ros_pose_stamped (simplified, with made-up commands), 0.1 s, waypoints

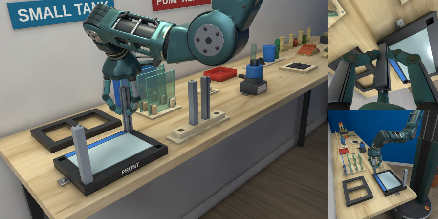R 514 11 940, 3 -1 -100, -39 92 -2, 16, tips 0 -17 152, 12 7 151, -15 9 152. Base. Camera -63 489 1238, 62 -68 -38, -75 -66 -6
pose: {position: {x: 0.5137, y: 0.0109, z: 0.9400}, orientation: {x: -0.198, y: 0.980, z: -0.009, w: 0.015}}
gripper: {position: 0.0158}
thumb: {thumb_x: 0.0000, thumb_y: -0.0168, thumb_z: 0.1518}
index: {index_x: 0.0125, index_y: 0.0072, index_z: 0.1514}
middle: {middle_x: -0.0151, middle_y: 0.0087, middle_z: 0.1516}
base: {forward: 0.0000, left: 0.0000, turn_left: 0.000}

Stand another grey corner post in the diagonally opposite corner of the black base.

pose: {position: {x: 0.5137, y: 0.0109, z: 0.9360}, orientation: {x: -0.198, y: 0.980, z: -0.006, w: 0.011}}
gripper: {position: 0.0006}
thumb: {thumb_x: 0.0000, thumb_y: -0.0068, thumb_z: 0.1473}
index: {index_x: 0.0055, index_y: 0.0022, index_z: 0.1474}
middle: {middle_x: -0.0051, middle_y: -0.0013, middle_z: 0.1456}
base: {forward: -0.0002, left: 0.0000, turn_left: 0.000}
